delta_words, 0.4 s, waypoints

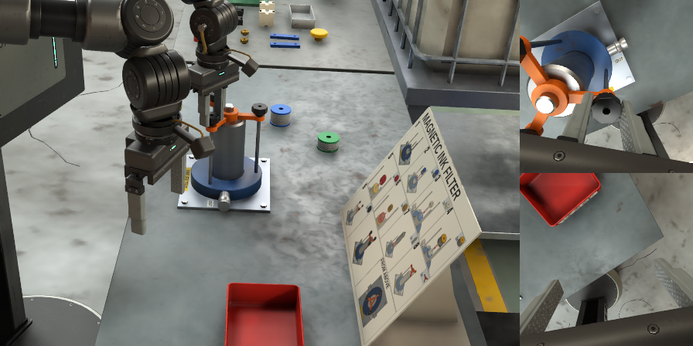R -118 664 962, 0 100 0, -39 0 -92, 110. L -61 747 1411, 0 100 0, -65 0 -76, 32. Base. Camera 947, 3 53 85, 100 -5 0

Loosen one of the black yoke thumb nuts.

R right 0 L right 0 open 15 B500500500
